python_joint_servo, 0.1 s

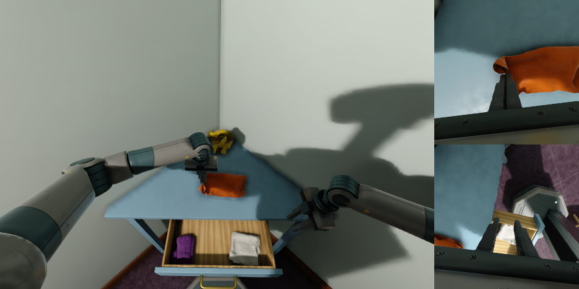R joints 21 63 -55 126 -120 71 -40, 372 -288 872, -1 24 -97, -100 -7 0, 35. L joints 53 20 -79 89 -126 86 -115, 573 62 844, 3 0 -100, -2 -100 0, 3. Torso joints 873. Base. Head 0 49. Camera 133 -2 1596, 66 0 -75, 0 -100 0
right.servo_j([0.364, 1.096, -0.953, 2.193, -2.099, 1.246, -0.699])
right.gripper.move(0.035)
left.servo_j([0.921, 0.357, -1.378, 1.554, -2.207, 1.493, -2.000])
left.gripper.move(0.003)
torso.move(0.873)
base.move(0.000, 0.000, 0.000)
head.move(0.000, 0.848)

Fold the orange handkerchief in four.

left.servo_j([0.926, 0.355, -1.379, 1.557, -2.204, 1.501, -1.998])
left.gripper.move(0.000)
